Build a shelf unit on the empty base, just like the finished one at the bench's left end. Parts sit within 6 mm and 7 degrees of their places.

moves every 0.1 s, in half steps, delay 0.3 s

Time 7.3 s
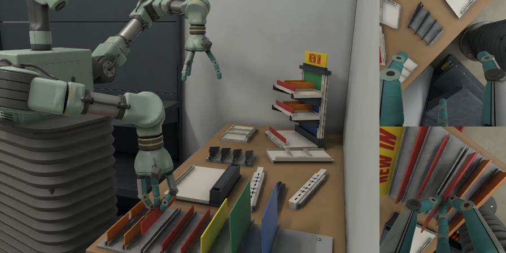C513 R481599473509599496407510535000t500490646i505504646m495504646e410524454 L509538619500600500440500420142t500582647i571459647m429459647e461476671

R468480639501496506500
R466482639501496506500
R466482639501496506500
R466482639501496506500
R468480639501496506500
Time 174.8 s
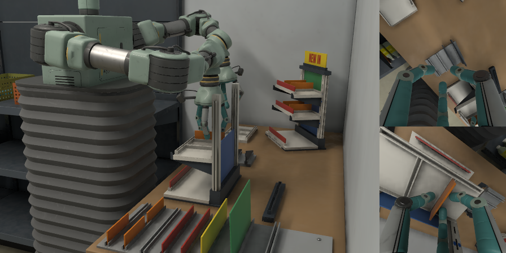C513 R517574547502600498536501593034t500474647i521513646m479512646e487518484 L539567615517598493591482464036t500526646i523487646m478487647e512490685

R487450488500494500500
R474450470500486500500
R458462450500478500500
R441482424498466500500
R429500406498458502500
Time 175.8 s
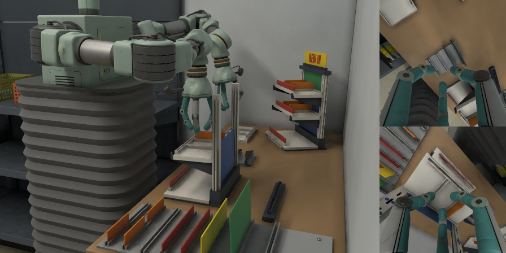C513 R506566532503600498512502599036t500474647i522513646m478513647e478511468 L539567615517598493591482464036t500526646i523487646m478487647e512490685

R430532402499450504500
R433532405500450502500
R435534405500450502500
R435536407500450502500
R437536407500450502500
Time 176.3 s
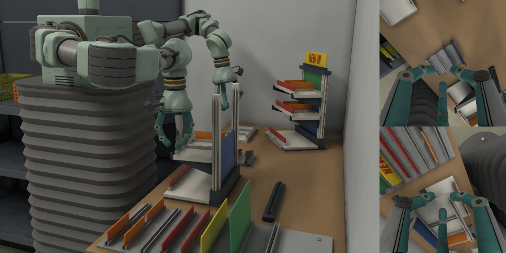C513 R490572511502600499476502597036t500474647i522513646m478513647e458511449 L539567615517598493591482464036t500526646i523487646m478487647e512491685

R439538410500450500500
R439538412500450500500
R438540416500450500500e393492472
R438540417500450500500e398494481
R438540419500450500500
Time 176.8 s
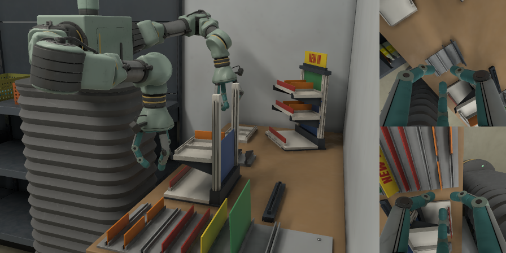C513 R476581490501600500440501580036t500474647i522513646m478513647e429511436 L539567615517598493591482464036t500526646i523487646m478487647e512491685

R437540421500450500500
R437540425500452502500
R442538432500456502500
R454530448500466500500
R468520464498476500500
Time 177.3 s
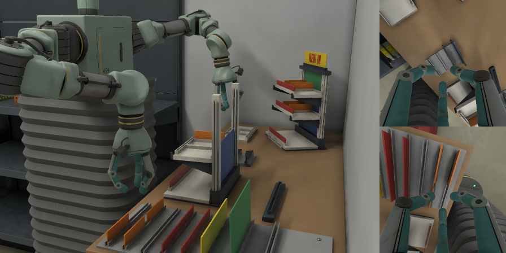C513 R465589475501600500418501557036t500474647i522513646m478513647e411510432 L538567614517598493591482464036t500526646i523487646m478487647e512491685

R482510482498486500500
hold
hold
hold
L498498502
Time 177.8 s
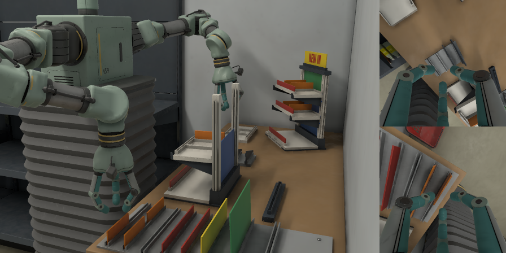C513 R456595464500600500407500536036t500474647i522513646m478513647e398511432 L538566614517598493591482464036t500526646i523487646m478487647e512491685

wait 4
R500498502
hold
R500498502
hold
hold
hold
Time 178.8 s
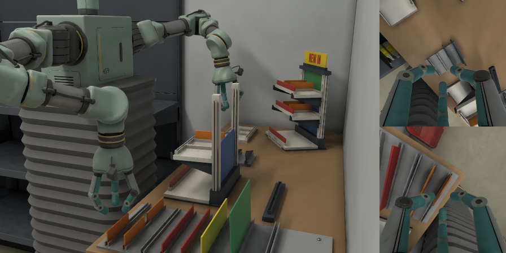C513 R456595464500600500407500536036t500474647i522513646m478513647e398511432 L538567614517598493591482464036t500526646i523487646m478487647e512491685

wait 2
R498506502t500505500i496498500m505498500
R498516502
R500532502500500498500t500505500m505498500
R500542502t500505500i496498500m505497500
R500548502t500505500i496498500m505497500
R500544502t500505500i496498500m505497500
R500534502t500505500i496498500m505497500
R498524500t500505500i496498500m505497500
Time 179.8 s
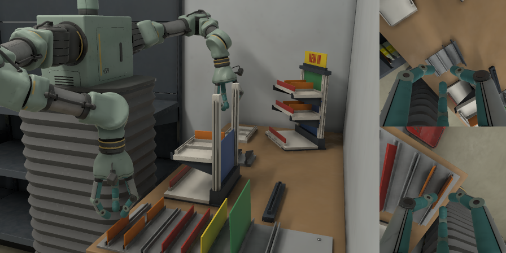C513 R456601464501600500407501536023t500481647i518510646m484510647e400513432 L538567615517598493591482464036t500526646i523487646m478487647e512491685

Rt500505500i496497500m505497500
Rt500505500i496497500m505497500
Rt500503500i496497500m505497499
Rt500499500i496497500m500499499
Rt500499499i495497500
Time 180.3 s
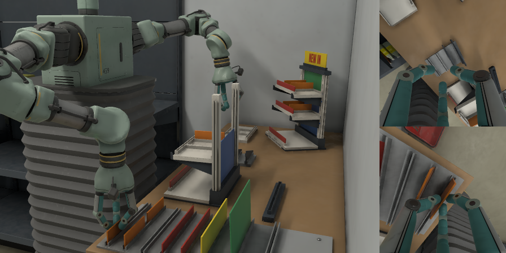C513 R456607464501600500407501536010t500487647i513508647m490506647e402515433 L538567614517598493591482464036t500526646i523487646m478487647e512491685

Ri495497499
Ri494497499
R498496502t500510496i490494493m511494494
R498490502t500518491i480488485m521488486
R498480502t500524485i474484476m528484477
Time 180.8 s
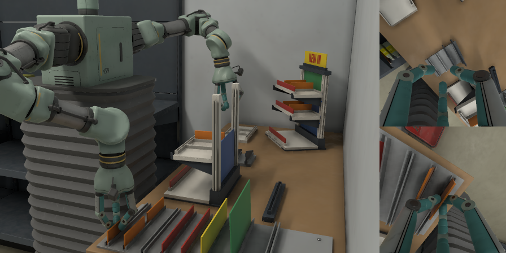C513 R456607464501600500407501536006t500487647i508505647m491505647e402515433 L538567615517598493591482464036t500526646i523487646m478487647e512491685

R500462502m526485478
R499446504500502500500t500522486m525485479
R505432509500508500500i475484478
R512426518500516500500e504474497
R523426529500526502500e525476495
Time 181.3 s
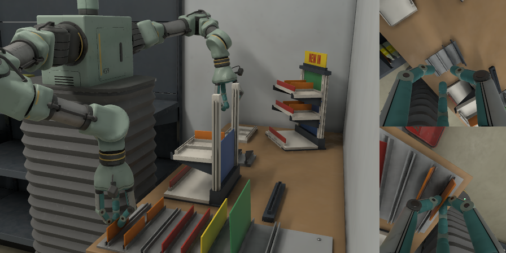C513 R456605464501600500407501536000t500490646i505504646m494504645e401515432 L538567614517598493591482464036t500526646i523487646m478487647e512491685

R529430538500534502500e547478498
R536436547502542502500
R540442551502546502500
R541448556502548502500
R541452558502548502500
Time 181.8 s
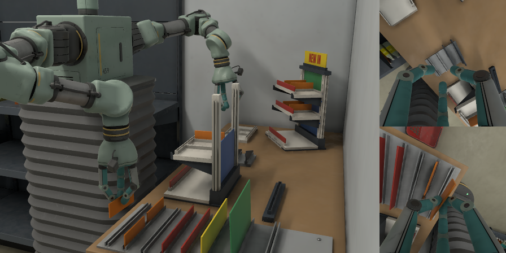C513 R459591468501600500412501547000t500490646i505504646m494504645e403510432 L538567614517598493591482464036t500526646i523487646m478487647e512491685

R541458560500548502500
R540464564500546502500
R542468566500546502500
R544472568502546502500
R545472570502548502500
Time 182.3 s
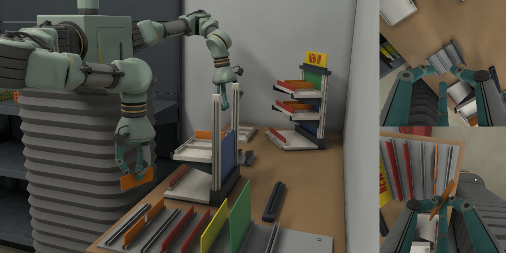C513 R468580479499600501432499574000t500490646i505504646m494504645e417508433 L539567615517598493591482464036t500526646i523487646m478487647e512490685

R549472573502548502500e595500530
R553470577500548502500
R557468578500548502500
R560466580500548502500
R565466579500548502500
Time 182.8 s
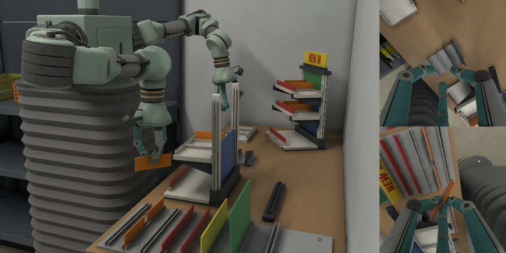C513 R478575493498600501460498592000t500490646i505504646m494504645e436509437 L539567615517598493591482464036t500526646i523487646m478487647e512490685

R569468579500548502500
R571472580498548502500
R572480582498546502500
R572488580498546502500
R569500575500544502500
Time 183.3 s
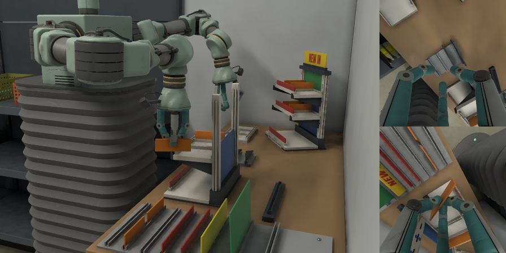C513 R492568511496600502497498600000t500490646i505504646m494504645e461508451 L539567615517598493591482464036t500526646i523487646m478487647e512490685

R562506568500540502500
R548508552500532500500
R532508536500522500500
R516504518
hold
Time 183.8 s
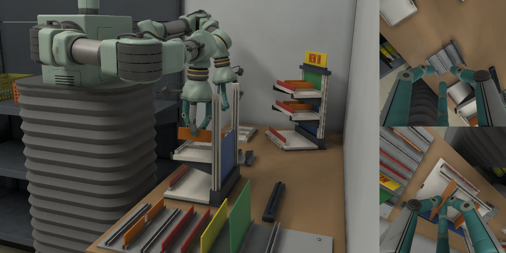C513 R506567526495600502526500597000t500490646i505504646m494504645e474510464 L539567615517598493591482464036t500526646i523487646m478487647e512490685

R500498502500502498500
hold
hold
hold
hold
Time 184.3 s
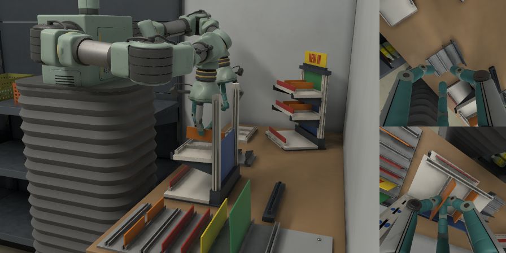C513 R510568531495600502536500593000t500490646i505504646m494504645e478512469 L539567615517598493591482464036t500526646i523487646m478487647e512490685

hold
R496498498
R495498495
hold
hold
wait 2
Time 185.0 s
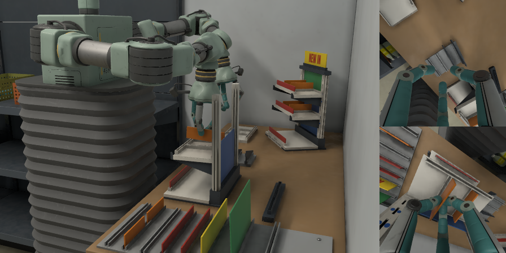C513 R510568531495600502536500593000t500490646i505504646m494504645e478512469 L539567615517598493591482464036t500526646i523487646m478487647e512490685

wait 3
R496506498498498504500
R496514498
R496520499497498506500
R498518500
R502512498
R504506497500500498500
R500506498497500492500
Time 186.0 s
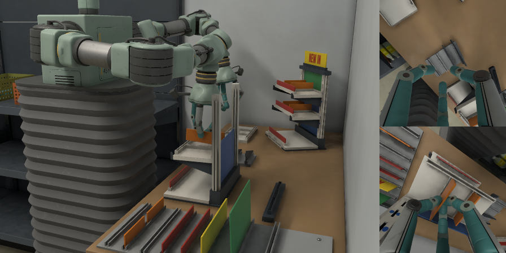C513 R510570530493600501535502594000t500490646i505504646m494504645e478513469 L539567615517598493591482464036t500526646i523487646m478487647e512490685

R496508499496500487500
R492508501494500485500
R494508499496500487500
R496506499
R498506498
